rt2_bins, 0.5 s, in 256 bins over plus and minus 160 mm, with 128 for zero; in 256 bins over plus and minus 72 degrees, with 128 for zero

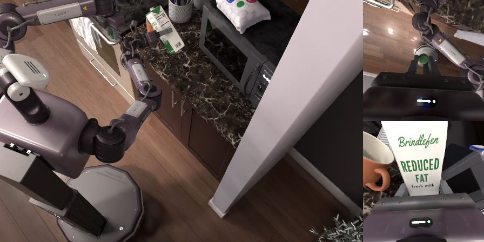R 773 -143 1031, 80 -58 -14, -26 -55 80, 67. L 517 -19 1232, 0 0 -100, -24 -97 0, 26. Camera -225 -568 2241, 42 14 -90, 36 -93 3

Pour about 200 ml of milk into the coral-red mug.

0 137 110 119 105 138 127 104 128 128 128 128 128 128 207
